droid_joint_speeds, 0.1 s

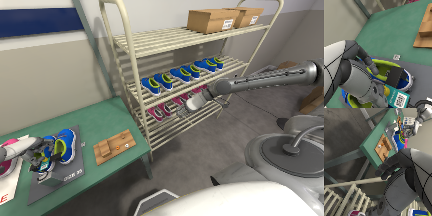R joints 64 102 -82 137 116 -26 -79, 463 -317 157, 44 8 -89, -16 99 1, 70, tips 12 8 134, 25 94 136, 6 94 136, -11 94 131. L joints 39 96 -68 128 54 -26 34, 513 394 108, 0 0 -100, -87 49 0, 12, tips 17 -31 120, 18 -72 124, 7 -47 80, -11 -44 71. Torso joints 724. Base. Camera 126 -32 624, 65 -26 -72, -38 -93 0

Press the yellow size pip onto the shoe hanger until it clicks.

[0.00, 0.00, 0.00, 0.00, 0.00, 0.00, 0.00, 0.33, 0.000, 0.000, 0.000, 0.000, 0.000, 0.000, 0.000, 0.000, 0.000, 0.000, 0.000, 0.000, -0.04, -0.07, -0.01, -0.08, -0.07, 0.02, 0.01, 0.87, 0.001, 0.009, 0.014, 0.000, 0.000, 0.000, 0.000, 0.000, 0.000, 0.000, 0.000, 0.000, -0.001, 0.000, 0.000, 0.00]
